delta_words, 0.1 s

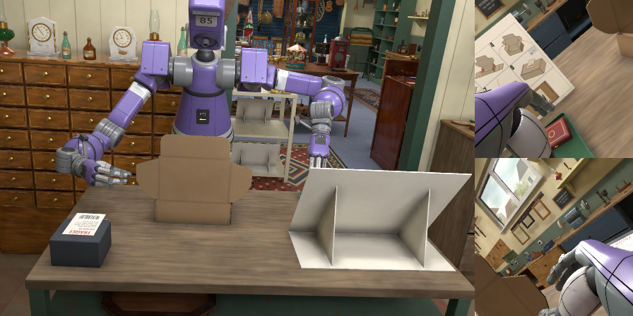R -292 488 1157, 98 17 3, 6 -17 -98, 35, tips 15 22 125, 24 72 125, 6 72 125, -10 40 66. L 282 511 1318, 0 100 -2, 11 2 99, 96, tips 15 12 123, 24 -104 125, 6 -106 125, -10 -40 66. Base. Camera 630, 2 33 94, 100 -7 0

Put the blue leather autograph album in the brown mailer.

R right 0 open 1t500500500i500500500r500499500 L right 53 away 9 cw 1t500500500i500498500m500501500r500499499 B500500500
